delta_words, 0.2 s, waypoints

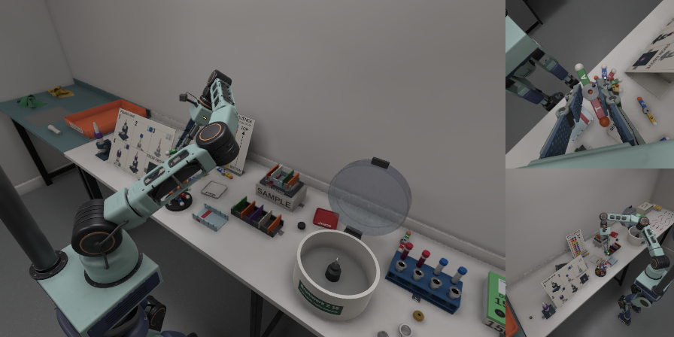R -263 552 913, -54 81 -21, -37 -1 93, 28. Base. Camera 1687, 1 58 81, 100 -2 0

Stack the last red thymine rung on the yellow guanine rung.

R left 25 down 9 away 15 ccw 9 close 10 B500500500
